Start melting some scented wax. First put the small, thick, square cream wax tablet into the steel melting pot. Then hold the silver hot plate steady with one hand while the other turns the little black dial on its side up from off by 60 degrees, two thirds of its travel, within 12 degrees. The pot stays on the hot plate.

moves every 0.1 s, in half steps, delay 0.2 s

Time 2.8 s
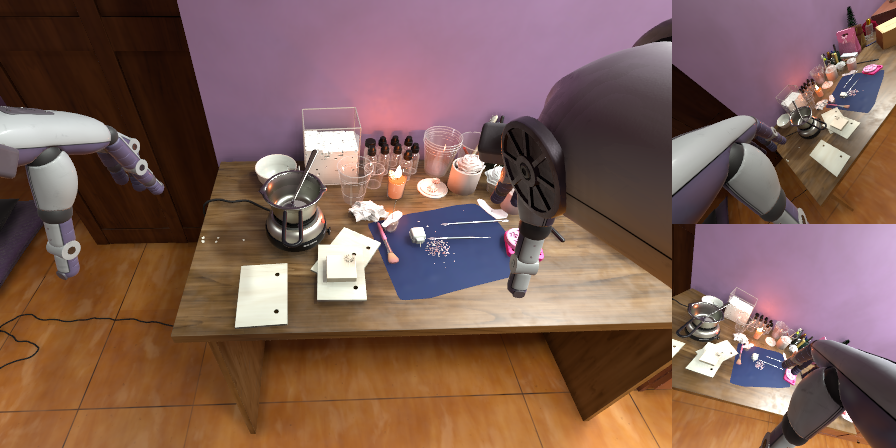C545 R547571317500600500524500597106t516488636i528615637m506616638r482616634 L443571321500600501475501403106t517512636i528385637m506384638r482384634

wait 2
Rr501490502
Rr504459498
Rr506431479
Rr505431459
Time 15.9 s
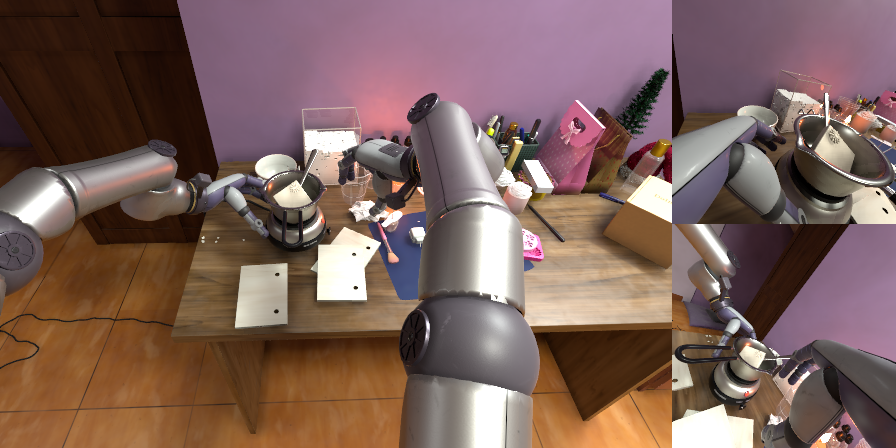C545 R515617384481595525441469575067t516510637i526594638m505593638r489530588 L467644401576564492490500401106t517512636i528385637m506384638r482384634

R515528493 L508508498
L504502499
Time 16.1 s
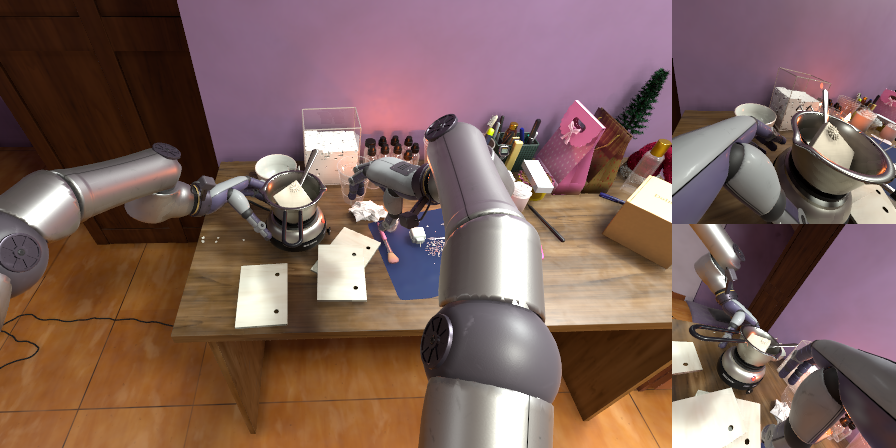C545 R519624382481595524441469574067t516510637i526594638m506593638r489530588 L468645401576564492490500401106t517512636i528385637m505384638r482384634

hold
R500500500 L500500500500502500500
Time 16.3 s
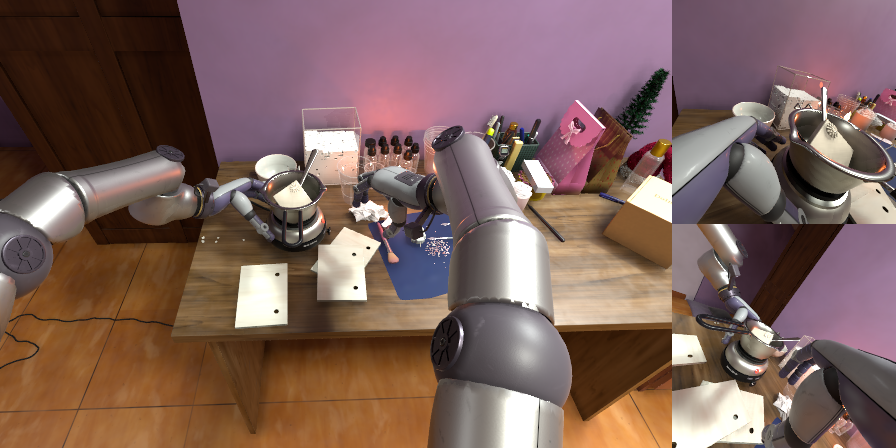C545 R521628382481595524441469574067t516510637i526594638m505593638r489530588 L469646400576564492490500401106t517512636i528385637m505384638r482384634

hold
hold
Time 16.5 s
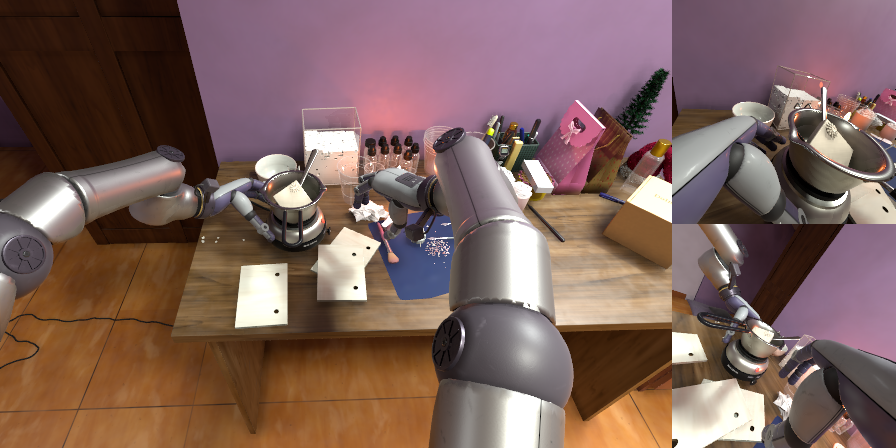C545 R521628381481595524441469574067t516510637i526594638m506593638r489530588 L469646401576564492490500401106t517512636i528385637m506384638r482384634

Rt505503501i500504500m500501500
Rt532519499i502517498m500513502r500504509
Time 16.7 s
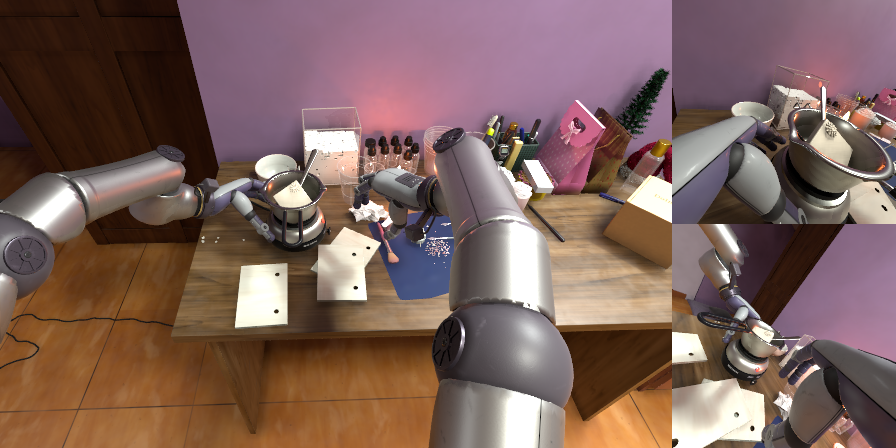C545 R521628381481595524441469575067t516510637i526594638m506593638r489530588 L469646400576564491489500401106t517512636i528385637m506384638r482384634

Rt556545486i505544486m500538499r498528537
Rt555569466i505551477m500563483r493584544
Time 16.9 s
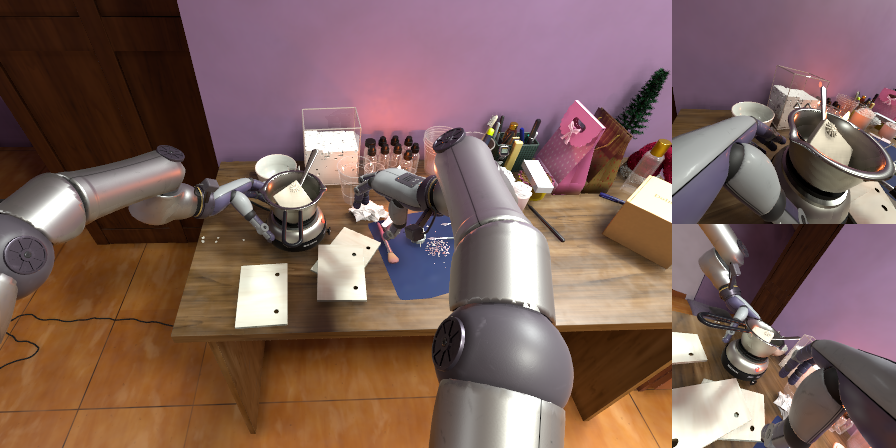C545 R521628381481595524441469575067t526514638i527599638m505596639r489531590 L469646400576564492489500401106t517512636i528385637m505384638r482384634

Rt523579451i504539477m500555478r490613516
Rt489565456i503524479m500533480r491599483
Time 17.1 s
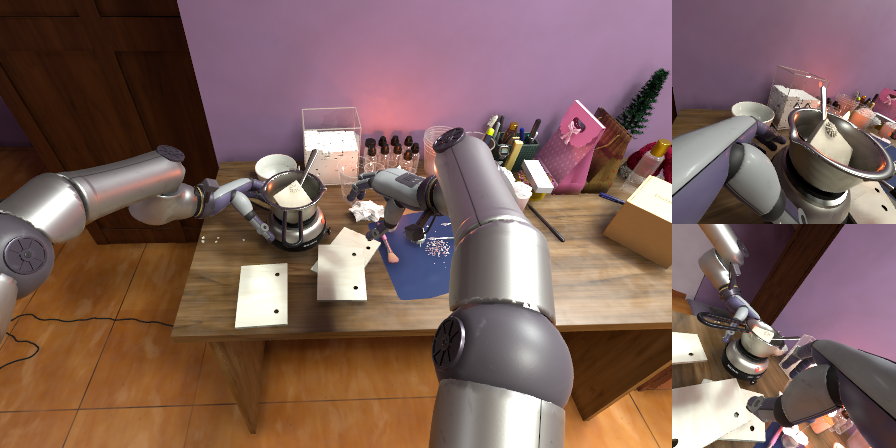C545 R521628381481595524441469575068t561537632i529624632m506619640r488544613 L469646400576564492489500401106t517512636i528385637m506384638r482384634

Rt482537474m500514488
Rt488513491i501505495m500504496
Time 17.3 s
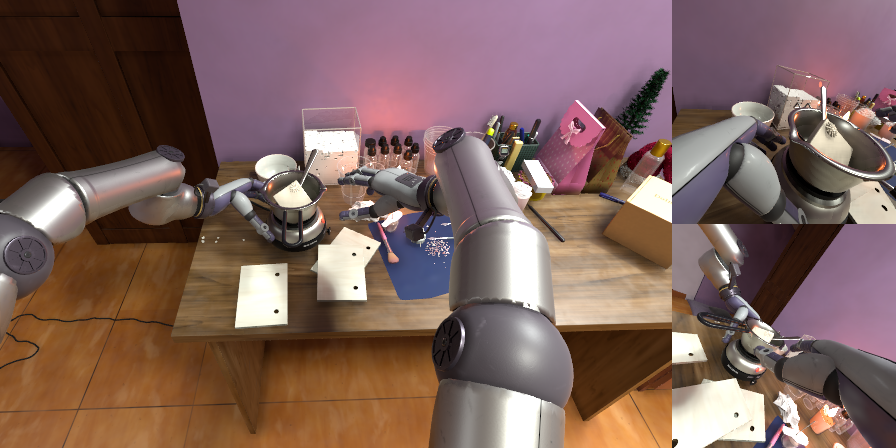C545 R521628381481595524441469575041t577599591i533652613m506661620r480641624 L469646400576564492489500401106t517512636i528385637m505384638r482384634

Rt496497506i499495506m500479515r500496504
Rt492487516i498480518m500416524r505447527
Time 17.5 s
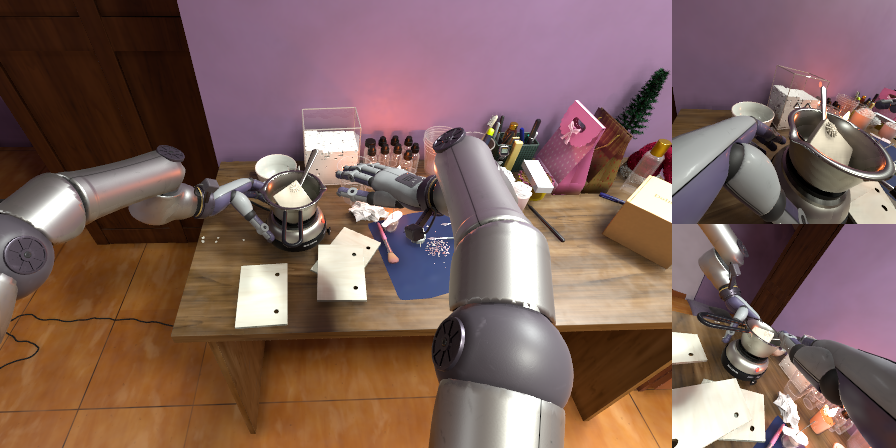C545 R521628381481595524441469575032t565613582i533657607m506666616r478657610 L469646400576564492489500401106t517512636i528385637m505384638r482384634

Rt483480519i497475520m500376488r510391508
Rt475480514i498480515m500393456r510382464
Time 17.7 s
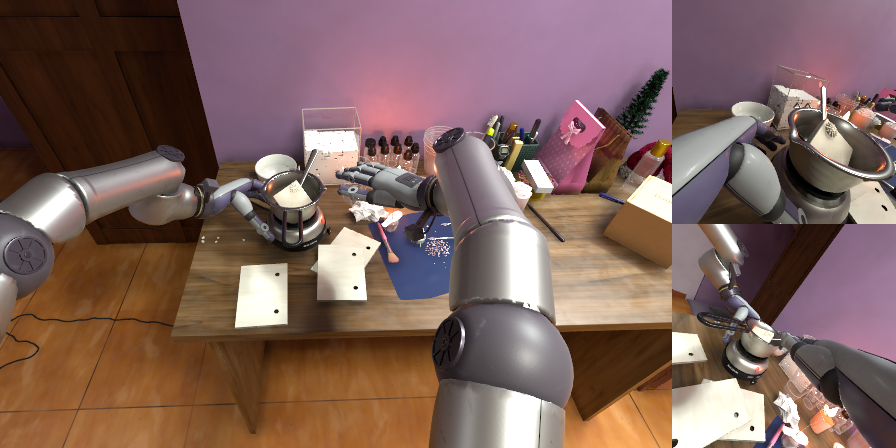C545 R521628381481595524441469575027t564610586i533654611m505653626r479653614 L469646400576564492489500401106t517512636i528385637m506384638r482384634

Rt479486507m500444451r506421440
Rt489495500i499492505
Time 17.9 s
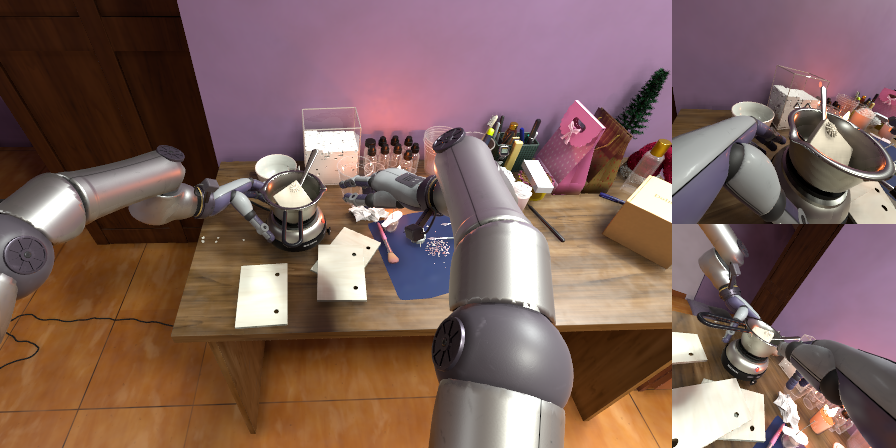C545 R521628381481595524441469575000t547594602i530634628m505545617r488554623 L469646400576564492489500401106t517512636i528385637m505384638r482384634

Rt496497501i499493503m500496489
Rt500497502m500498490
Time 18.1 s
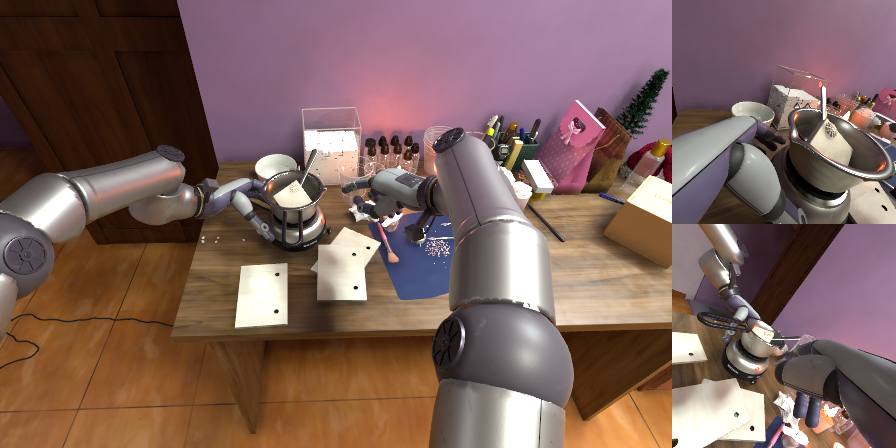C545 R521628381481595524441469575000t537589604i530631630m506531595r489527587 L469646400576564492489500401106t517512636i528385637m506384638r482384634

R498508500t500497501 Lt500495501i500505501m500505500r500505500
R496522501m500499496
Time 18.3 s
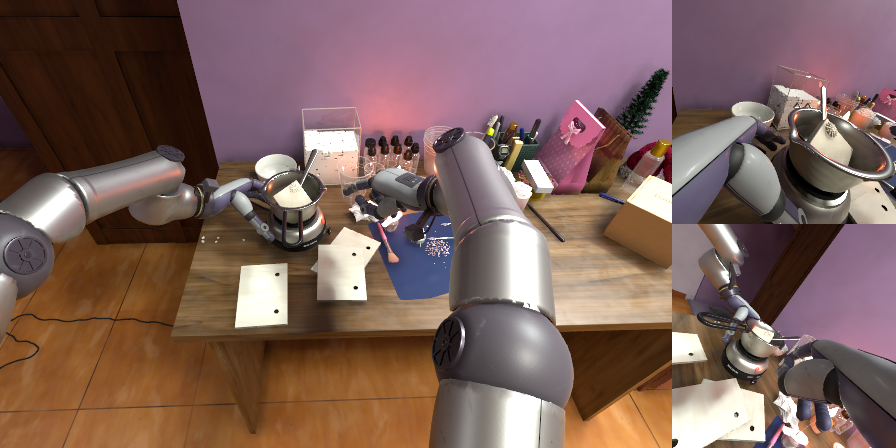C545 R521628381481595524441469575000t536588603i530625632m505529589r489525577 L469646400576564492489500401106t517512636i528385637m505384638r482384634

R492538502 Li499506501m500505500r500505500
R490552500 Lt500494500i500504500m500505500r500505500
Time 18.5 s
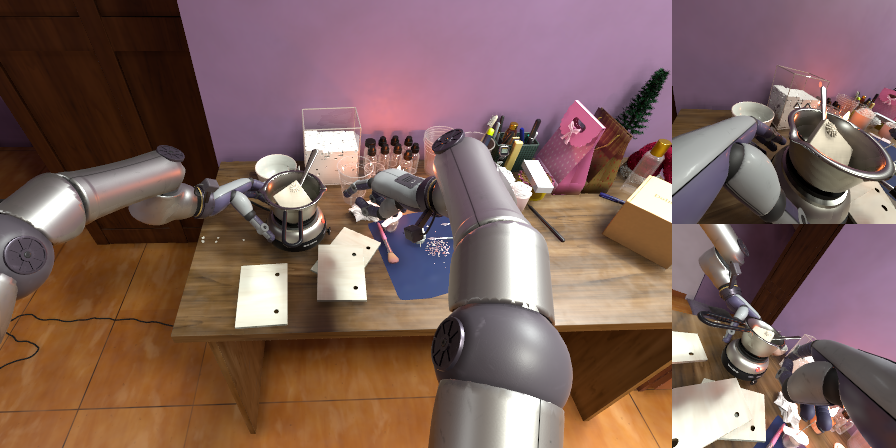C545 R520629382481595524441469574000t536586604i529624632m506528584r489525577 L469646400576564492489500401106t517510636i528388638m505387638r483387634

R488560501 Li500504500m500505500r500505500
R488562503 Lt500495500i500499500m500505500r500505500
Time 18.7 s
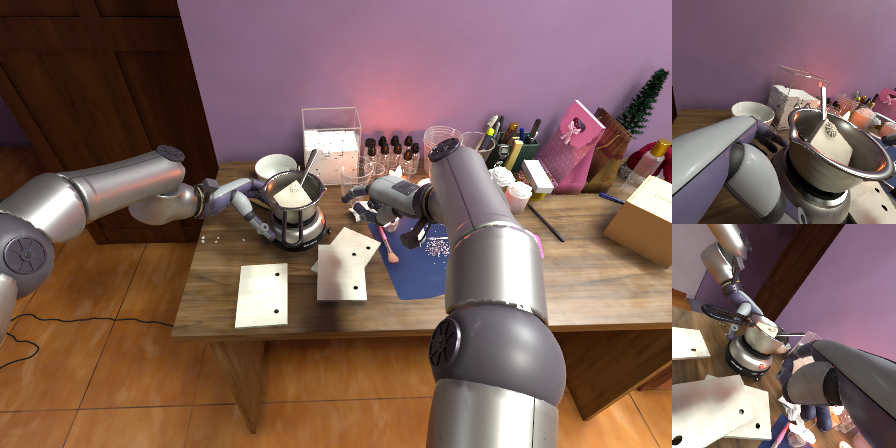C545 R519636382481595524441469575000t536586604i529624632m506528584r489525577 L469646401576564492489500401099t517506637i528391638m506390638r483390634

R488554503 Lt500501500m500505500r500505500
R490542502 Lt500497500i500502500m500501500r500504500
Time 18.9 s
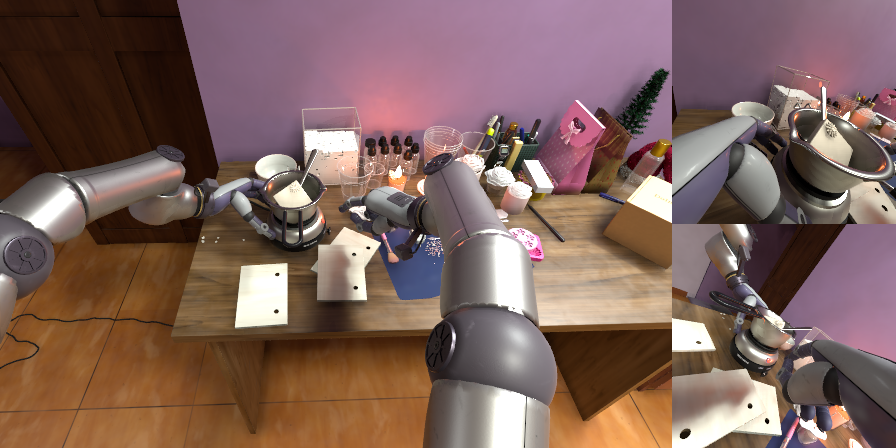C545 R518641382481595524441469575000t536586604i529624632m505528584r489525577 L469646401576564492489500401096t517504637i528392638m506393638r483393634

R494524501 Lt500492501i500505500m500501500
Lt500491501i500506500m500501500r500502500
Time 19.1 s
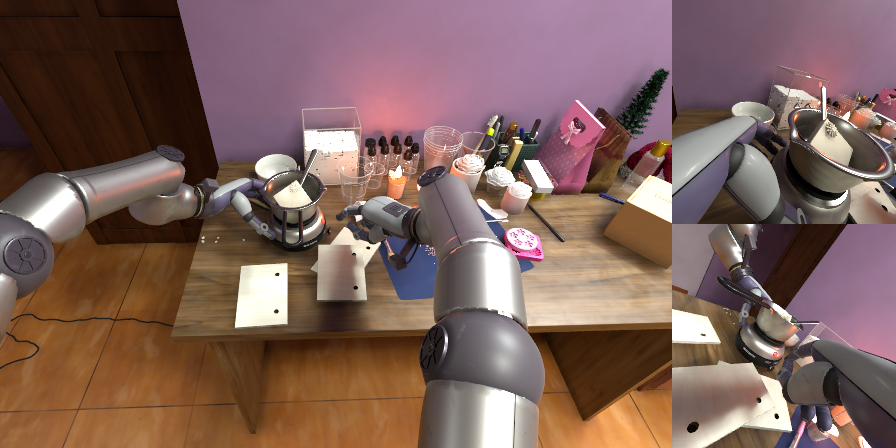C545 R517646382481595524441469575000t536586604i529624632m505528584r489525577 L469646401576564492489500401096t517505637i528390638m506394638r483396634

Lt500491501m500502500r500502500
Li500505501m500503500r500503500
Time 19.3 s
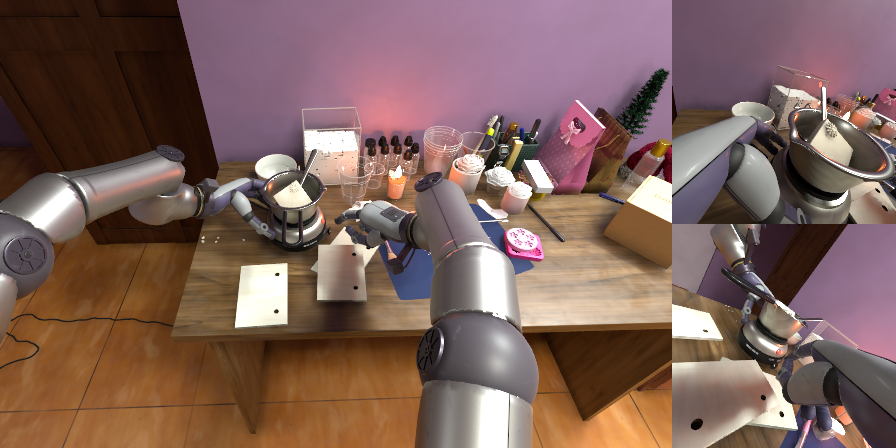C545 R517649382481595524441469575000t536586604i529624632m506528584r489525577 L469646400576564492489500401093t516503637i528393638m506393638r483396634

R500500500
L500502500t500491501
L502504500
L502506500
L502508500
hold
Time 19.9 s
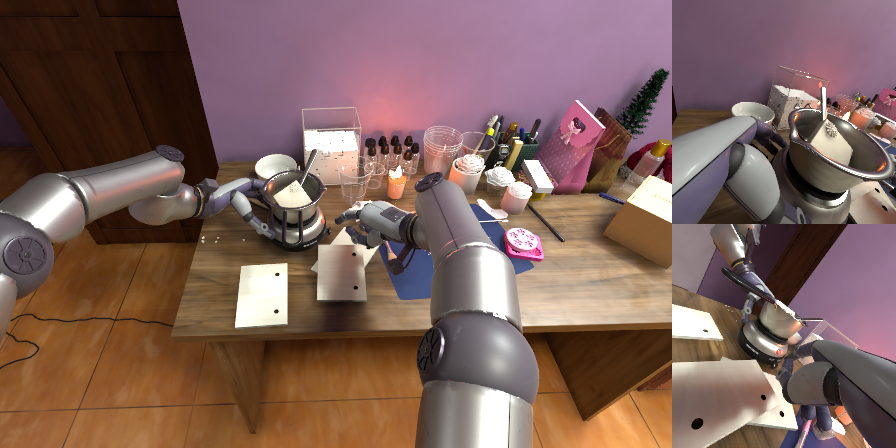C545 R517649382481595524441469575000t536586604i529624632m505528584r489525577 L469646401576564492489500401093t516503637i528393638m506394638r484397634

hold
R494510501
R486518501 L502508500
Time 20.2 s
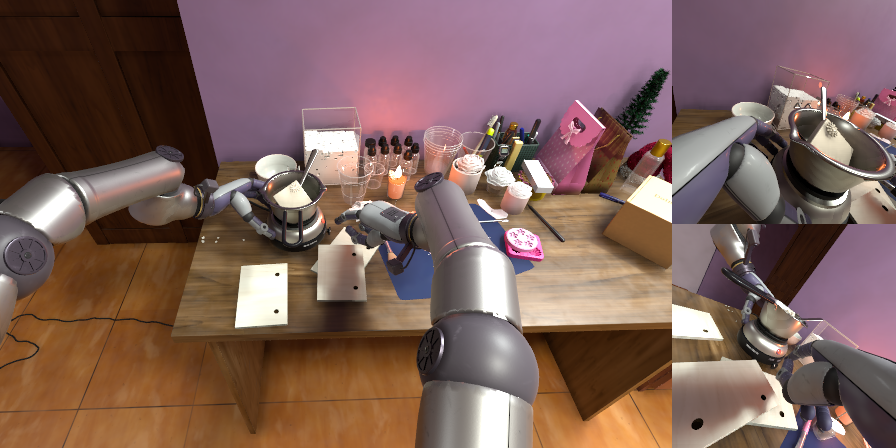C545 R517649382481595524441469575000t536586604i529624632m506528584r489525577 L469646401576564492489501401093t517503637i528393638m506394638r484398634

R482522502
R482522504
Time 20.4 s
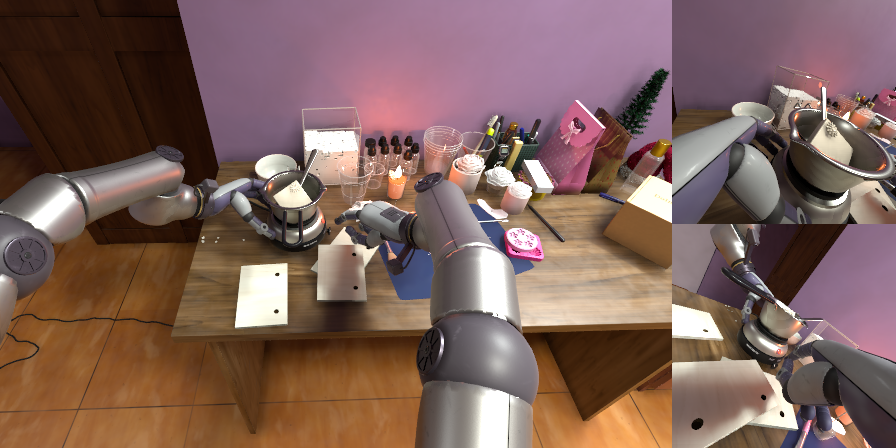C545 R516649382481595524441469575000t536586604i529624632m506528584r489525577 L469646401576564492489501401093t517503637i528393638m506394638r484398634

R486520503
R492516500
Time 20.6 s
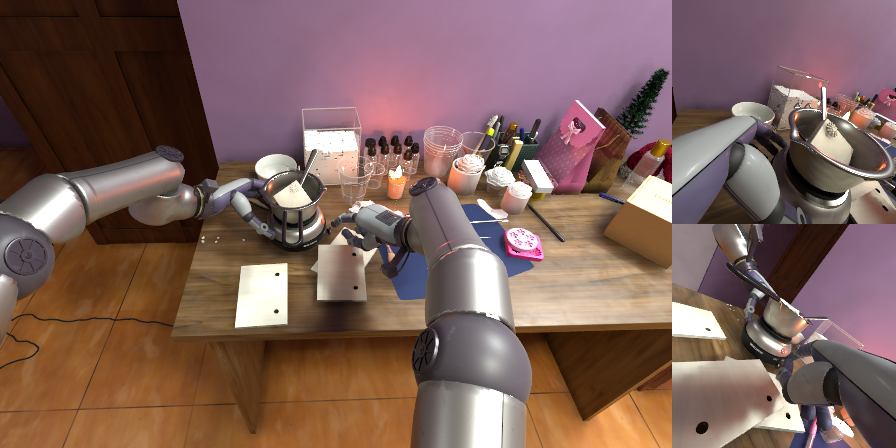C545 R514652382481595524441469575000t536586604i529624632m505528584r489525577 L469646401577564492489501401093t517503637i528393638m506394638r484398634

R498514500
R498512500
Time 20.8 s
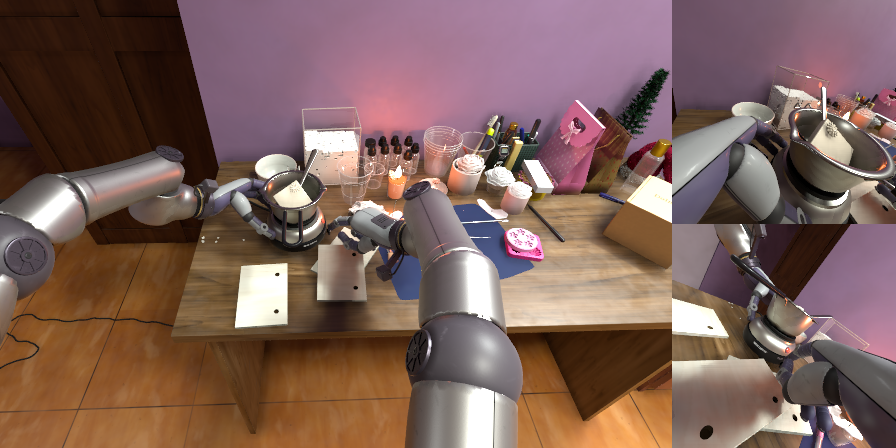C545 R512654383481595524441469575000t536586604i529624632m506528584r489525577 L469646401577564492489501401093t517503637i528393638m506394638r484398634

R500506500i500499501
R500504500
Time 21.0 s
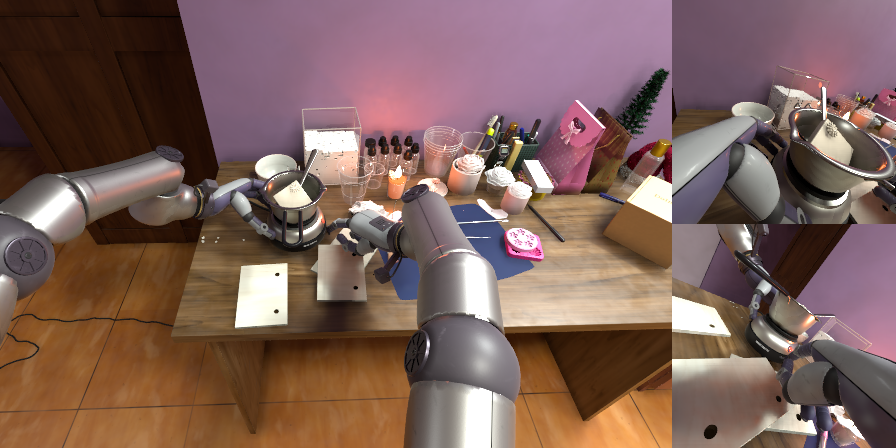C545 R512656383481595524441469575000t536586604i529624632m505528584r489525577 L469646401577564492489501401093t517503637i528393638m506394638r484398634

Ri500499501
hold
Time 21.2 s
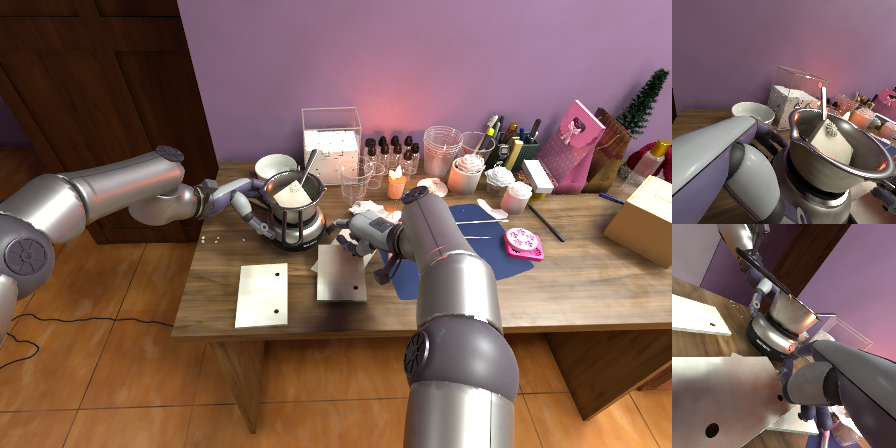C545 R512656383481595524441469574000t536586604i529625632m505528584r489525577 L469646401577564492489501401093t517503637i528393638m505394638r484398634

hold
R500506500
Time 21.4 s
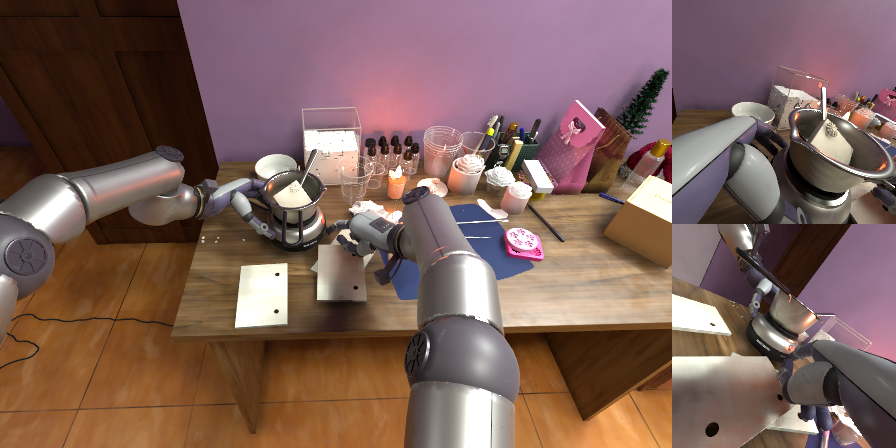C545 R512656383480595525441469574000t536586604i529624633m506528584r489525577 L469646401577564492489501401093t517503637i528393638m505394638r484398634

R498510500i500500499
R498510500
R498510500i500499500
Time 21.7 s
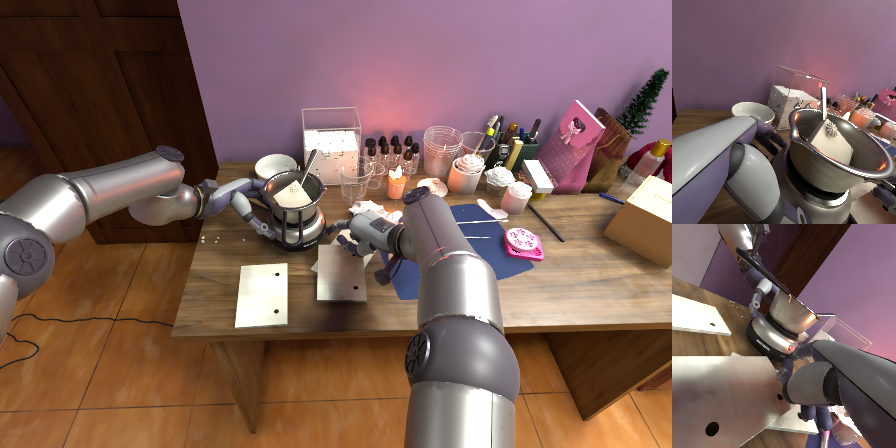C545 R512656383480595525441468574000t536586604i529625633m506528584r489525577 L469646401577564492489501401093t517503637i528393638m505394638r484398634

R498510502i500498501
R499510504i500499501
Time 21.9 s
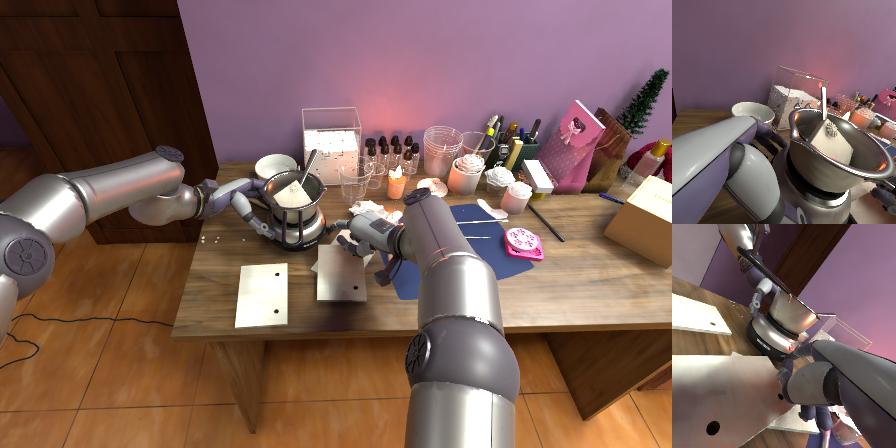C545 R512656383480595525441468574000t536586604i530625632m506528584r489525577 L469646401577564492489501401093t517503637i528393638m506394638r484398634

R499512504i500498501
R499512504i500497502
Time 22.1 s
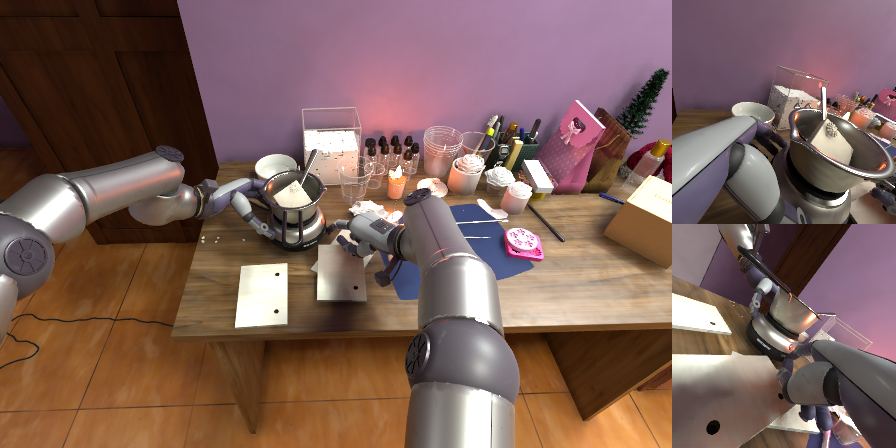C545 R512656383480595525441468574000t536586604i530626632m506528584r489525577 L469646401577564492489501401093t517503637i528393638m505394638r484398634

R499512504
R499514504495502497500
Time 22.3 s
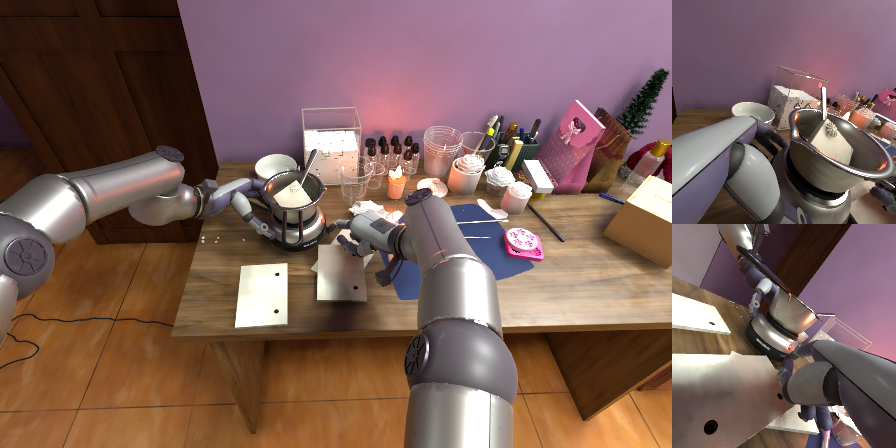C545 R512656383479594526441467574000t536586604i530625632m506528584r489525577 L469646401577564492489501401093t517503637i528393638m506394638r484398634

hold
hold
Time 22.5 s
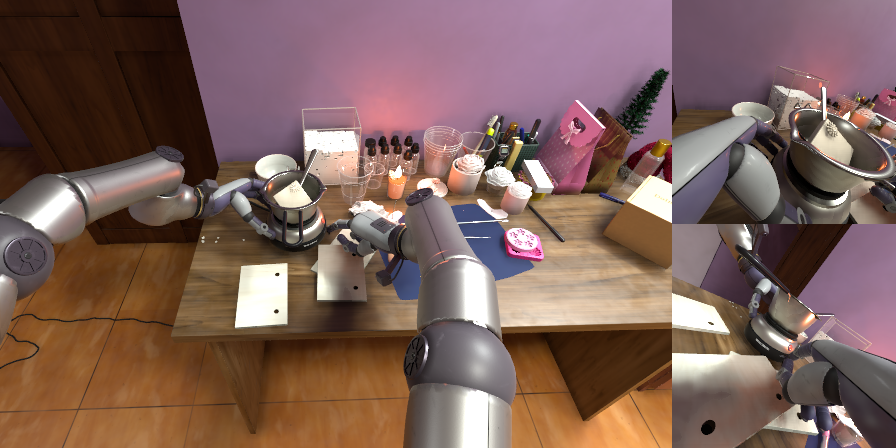C545 R512656384479594526441466573000t536586604i529624633m505528584r489525577 L469646401577564492489501401093t517503637i528393638m506394638r484398634

Ri500499500
hold
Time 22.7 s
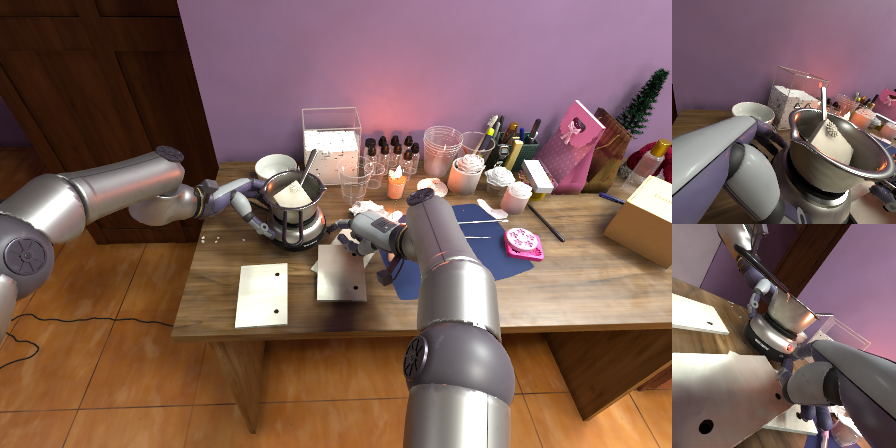C545 R513656384479594526441466573000t536586604i529624633m506528584r489525577 L469646401577564492489501401093t517503637i528393638m506394638r484398634

hold
Ri500497501
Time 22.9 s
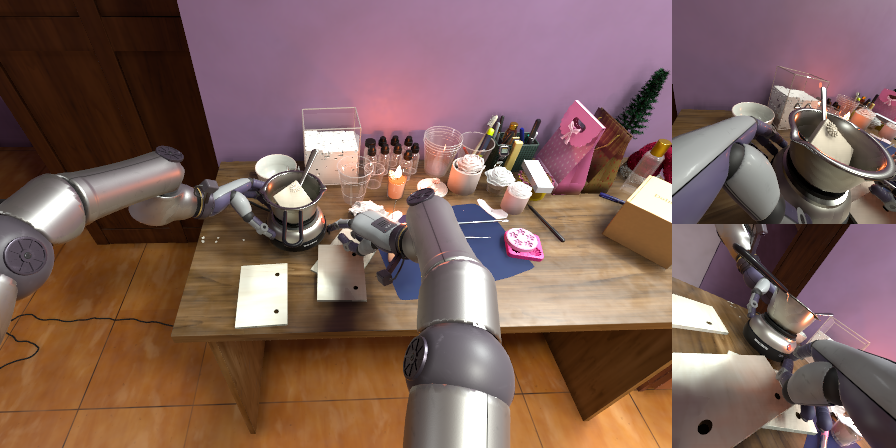C545 R513656384479594526441466573000t536586604i529625633m505528584r489525577 L469646401577564492489501401093t517503637i528393638m505394638r484398634

Ri500496502
hold
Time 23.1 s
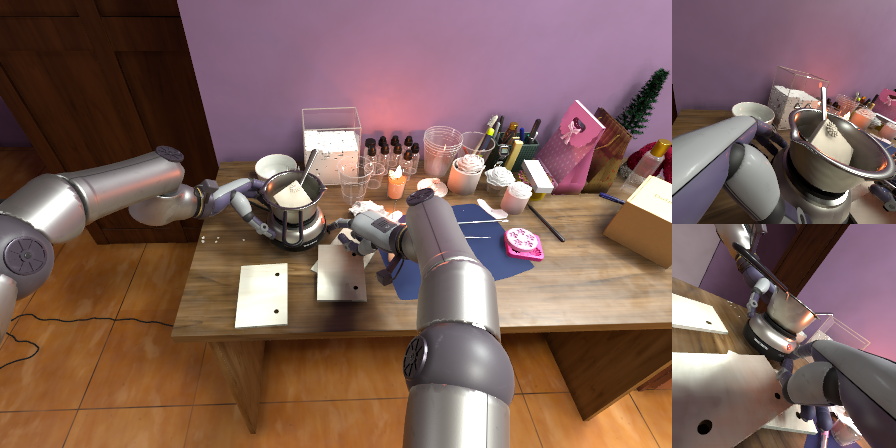C545 R513656384479594526441466574000t536586604i530626632m506528584r489525577 L469646401577564492489501401093t517503637i528393638m505394638r484398634

hold
R494514501i500495502
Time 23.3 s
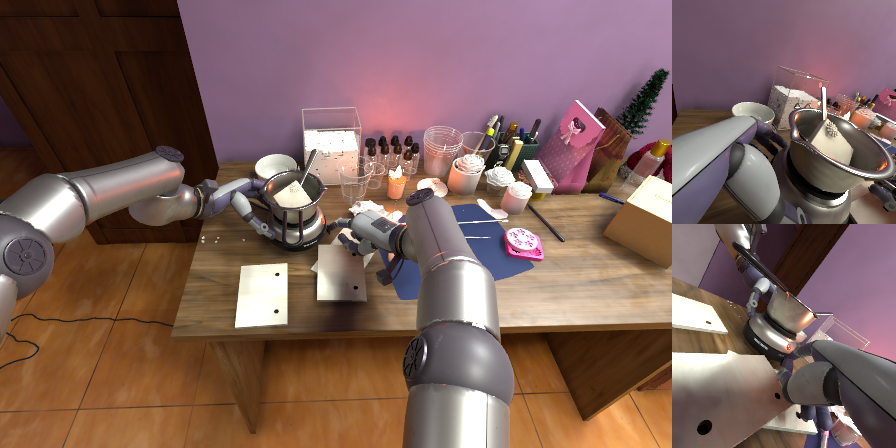C545 R513656384479594526442466574000t536586604i530626632m506528584r489525577 L469646401577564492489501401093t517503637i528393638m506394638r484398634

R495514503
R495516503
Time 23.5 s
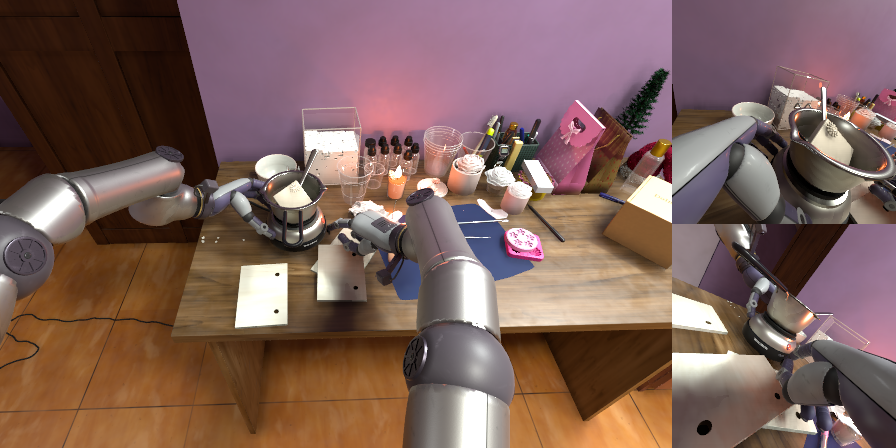C545 R513656384479594526442466574000t536586604i530626632m505528584r489525577 L469646401577564492489501401093t517503637i528393638m505394638r484398634

R497516503i499495502
Ri499494503
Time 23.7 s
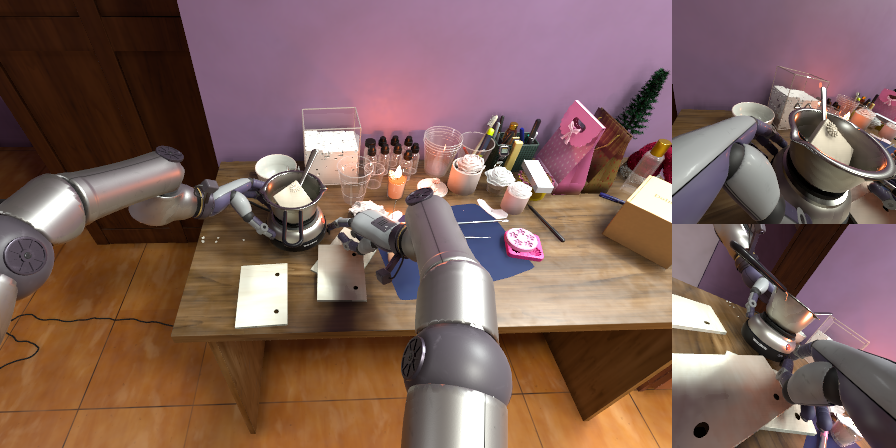C545 R513656385479594526442466574000t536586604i530625632m505528584r489525577 L469646401577564492489501401093t517503637i528393638m505394638r484398634

hold
R493512495i499493503
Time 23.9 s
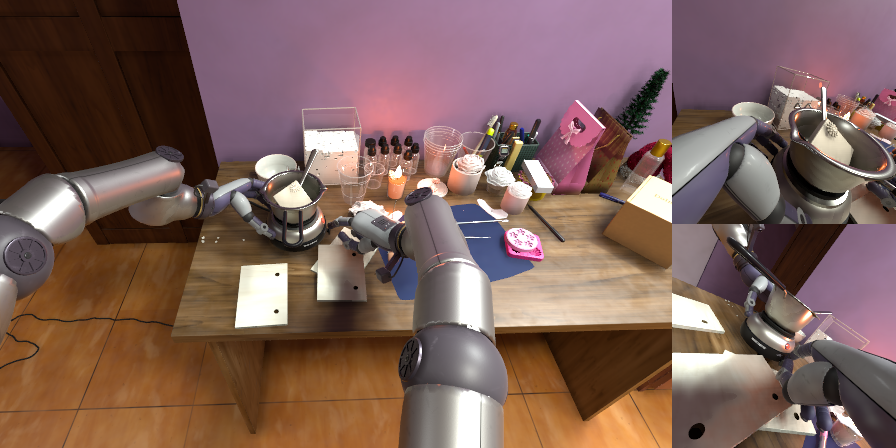C545 R513657386479594526442466574000t536586604i530626632m505528584r489525577 L469646401577564492489501401093t517503637i528393638m506394638r484398634

hold
hold
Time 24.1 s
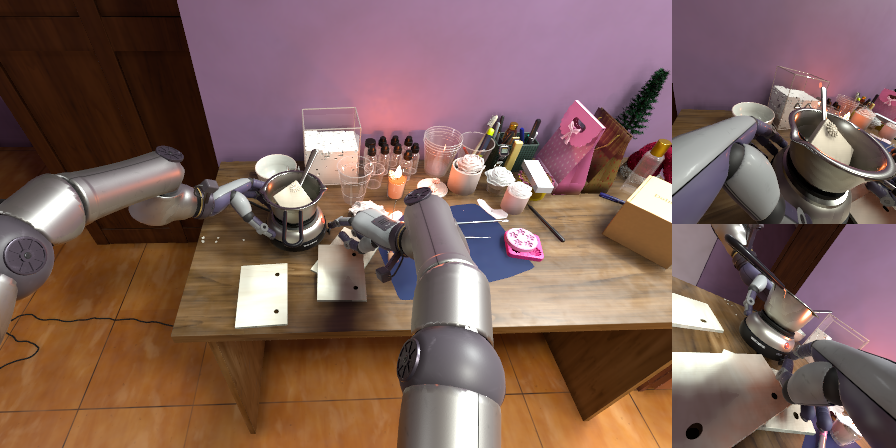C545 R513657386479594526442467575000t536586604i530626632m505528584r489525577 L469646401577564492489501401093t517503637i528393638m505394638r484398634

Ri499492503
R492514492
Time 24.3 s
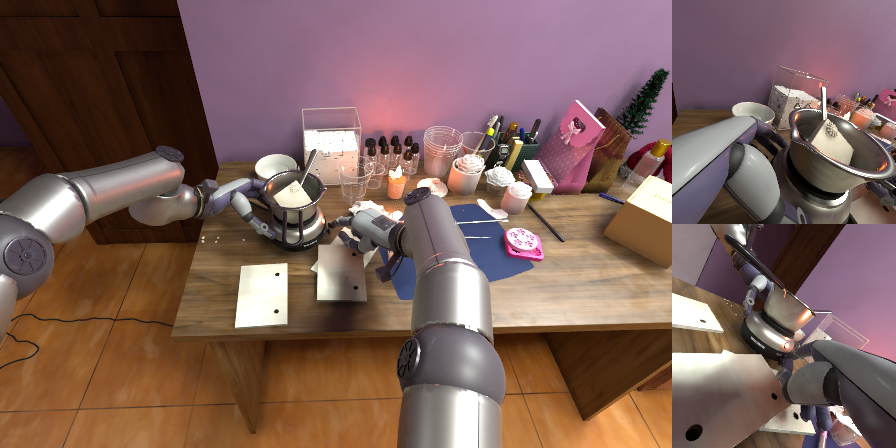C545 R513657386479594526443467575000t536586604i530626632m505528584r489525577 L469646401577564492489501401093t517503637i528393638m506394638r484398634

hold
R491514490i499491504
